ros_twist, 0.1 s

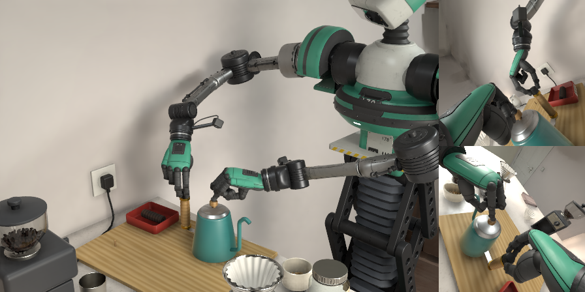R 455 -332 162, -1 0 -100, 77 64 -1, 17, tips 15 31 124, 24 64 126, 6 63 125, -10 41 58, -21 40 52. L 440 -219 172, 44 -48 -76, -51 56 -65, 0, tips 21 -44 80, 17 -51 125, 6 -44 75, -10 -40 66, -22 -39 60. Base. Camera 1292 696 811, -64 -68 -37, -72 69 -1

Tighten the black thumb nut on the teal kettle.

right_twist: {linear: {x: -0.015, y: -0.003, z: -0.008}, angular: {x: -0.03, y: 0.06, z: -1.40}}
right_gripper: {position: 0.003}
right_thumb: {thumb_x: -0.008, thumb_y: -0.023, thumb_z: 0.002}
right_index: {index_x: -0.002, index_y: 0.011, index_z: 0.001}
right_middle: {middle_x: 0.001, middle_y: 0.011, middle_z: 0.001}
right_ring: {ring_x: 0.000, ring_y: 0.000, ring_z: 0.000}
right_little: {little_x: 0.000, little_y: 0.000, little_z: 0.000}
left_twist: {linear: {x: 0.000, y: 0.000, z: 0.000}, angular: {x: 0.00, y: 0.00, z: 0.00}}
left_gripper: {position: 0.000}
left_thumb: {thumb_x: 0.000, thumb_y: 0.000, thumb_z: 0.000}
left_index: {index_x: 0.000, index_y: 0.000, index_z: 0.000}
left_middle: {middle_x: 0.000, middle_y: 0.000, middle_z: 0.000}
left_ring: {ring_x: 0.000, ring_y: 0.000, ring_z: 0.000}
left_little: {little_x: 0.000, little_y: 0.000, little_z: 0.000}
cmd_vel: {linear: {x: 0.000, y: 0.000}, angular: {z: 0.00}}
